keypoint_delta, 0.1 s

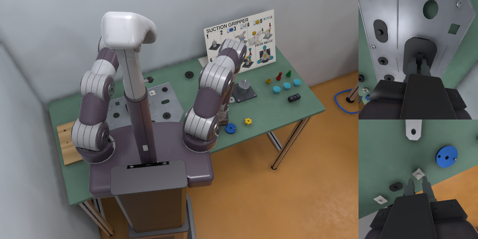R 176 1299 761, 0 100 0, 100 0 3, 23. L -210 1263 890, 0 100 0, -38 0 93, 13. Base. Camera 1365, 0 85 53, 100 0 0

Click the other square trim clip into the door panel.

R500503501 L500502500505500488495500512 B500500500
